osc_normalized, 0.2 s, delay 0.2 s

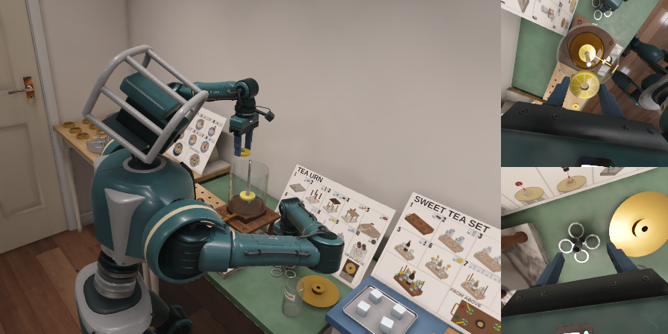R 483 -66 77, 14 4 -99, 21 -98 -1, 80. L 408 161 392, 1 0 -100, -89 -46 -1, 54. Base. Camera -192 -808 907, 49 74 -45, 85 -52 7

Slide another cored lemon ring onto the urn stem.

[0.000, 0.000, 0.000, 0.000, 0.000, 0.000, -0.45, 0.034, -0.075, -0.015, 0.000, 0.000, 0.000, 0.04, 0.000, 0.000, 0.000]
